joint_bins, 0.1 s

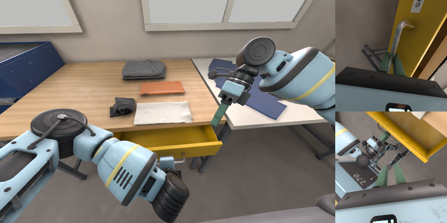R joints 112 49 -64 103 121 -100 16, 440 -187 926, -40 41 -82, 57 -59 -57, 20. L joints 114 2 -116 121 -145 98 37, 401 -19 713, 65 0 -76, 76 0 65, 12. Torso joints 307. Base. Head -6 46. Camera 225 -8 1209, 69 -7 -72, -10 -99 0

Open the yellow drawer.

128 128 128 128 128 128 128 46 128 128 128 129 129 129 128 21 128 128 128 128 128 128
